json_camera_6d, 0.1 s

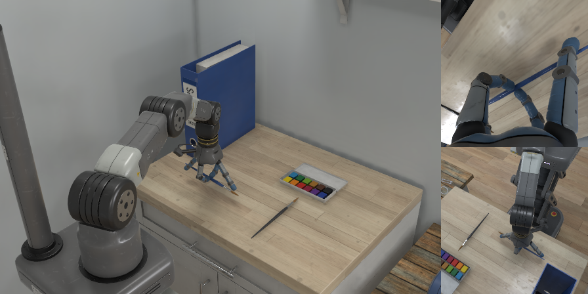R -32 96 1702, 3 85 53, 61 -43 67, 5, tips 0 -9 111, 90 0 114, 0 9 110, -90 0 114. Camera 1892, -3 -85 -53
{"arm": {"position": [-0.032, 0.096, 1.702], "rotation": [-0.793, -0.305, 0.527, 0.608, -0.433, 0.665], "gripper": 0.005, "thumb": [0.000, -0.009, 0.111], "index": [0.090, 0.000, 0.114], "middle": [0.000, 0.009, 0.110], "ring": [-0.090, 0.000, 0.114]}}

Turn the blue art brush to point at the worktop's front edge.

{"arm": {"position": [-0.019, 0.098, 1.698], "rotation": [-0.924, -0.181, 0.338, 0.383, -0.495, 0.780], "gripper": 0.001, "thumb": [0.000, -0.008, 0.110], "index": [0.091, 0.000, 0.112], "middle": [0.000, 0.007, 0.109], "ring": [-0.092, 0.000, 0.113]}}
